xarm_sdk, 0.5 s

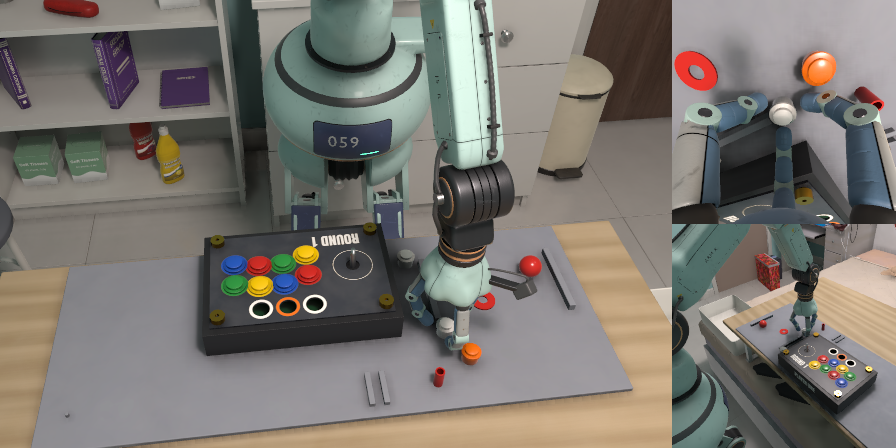R 486 106 814, 1 0 -100, 57 -82 0, 38, tips 0 -27 147, 23 13 146, -23 13 146. Base. Camera 1059 -87 1583, -71 4 -70, 5 100 1
arm.set_servo_cartesian([486.5, 106.4, 814.1, 179.7, -0.3, 34.7])
arm.set_gripper_position(225)
arm.move_thumb(0.0, -26.8, 146.5)
arm.move_index(23.3, 13.4, 146.2)
arm.move_middle(-23.3, 13.2, 146.2)
base.move(0.0, 0.0, 0.0)

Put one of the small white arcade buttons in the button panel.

arm.set_servo_cartesian([485.8, 106.7, 814.4, 179.7, -0.3, 34.7])
arm.set_gripper_position(161)
arm.move_thumb(0.0, -19.7, 146.5)
arm.move_index(18.1, 10.8, 146.3)
arm.move_middle(-18.1, 10.6, 146.3)
